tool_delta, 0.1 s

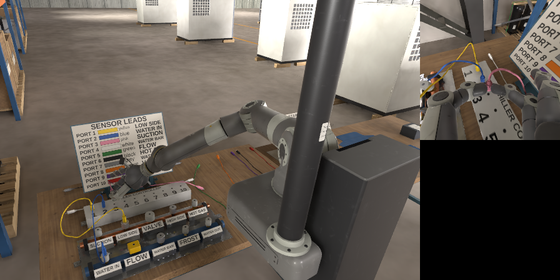R -382 778 1026, -79 61 -1, -2 0 100, 5, tips 0 -17 159, 30 94 177, 0 11 162, -30 94 176. Base. Camera 898, 1 45 89, 100 -3 0

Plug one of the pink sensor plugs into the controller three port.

R500500500500500500495t500510494i500497501m500483490r500496501 B500500500
